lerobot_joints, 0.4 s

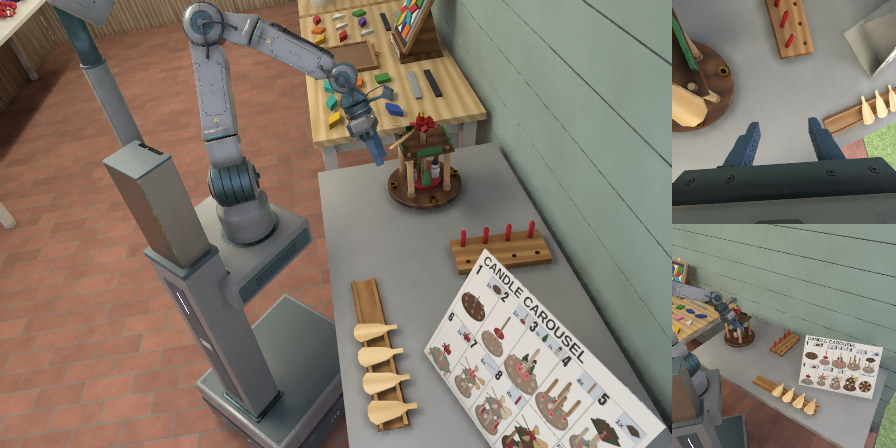R joints -51 29 -96 129 12 38 7, 343 -262 257, -6 -45 -89, -83 -48 30, 57. Torso joints 484. Base. Camera -507 -927 1027, 51 53 -67, 62 -78 -14
{"j1.pos": -50.6, "j2.pos": 29.4, "j3.pos": -95.9, "j4.pos": 128.9, "j5.pos": 11.5, "j6.pos": 38.4, "j7.pos": 6.8, "grip.pos": 52, "t1.pos": 483.7, "forward.pos": 0.0, "left.pos": 0.0, "turn_left.pos": 0.0}

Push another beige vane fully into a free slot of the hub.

{"j1.pos": -43.9, "j2.pos": 15.2, "j3.pos": -100.0, "j4.pos": 139.2, "j5.pos": 5.8, "j6.pos": 23.5, "j7.pos": -5.3, "grip.pos": 50, "t1.pos": 483.7, "forward.pos": -0.1, "left.pos": -0.1, "turn_left.pos": 0.0}
